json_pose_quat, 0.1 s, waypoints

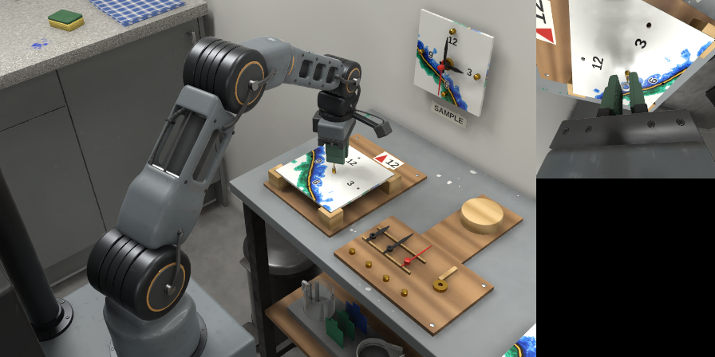R 582 113 944, 1 0 -100, -88 -47 0, 14. Camera -171 -634 1747, 47 62 -63, 76 -64 -6
{"arm": {"position": [0.582, 0.113, 0.944], "rotation": [0.000, 0.859, -0.513, 0.004], "gripper": 0.014}}

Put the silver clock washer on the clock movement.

{"arm": {"position": [0.579, 0.114, 0.938], "rotation": [-0.001, 0.859, -0.513, 0.006], "gripper": 0.000}}
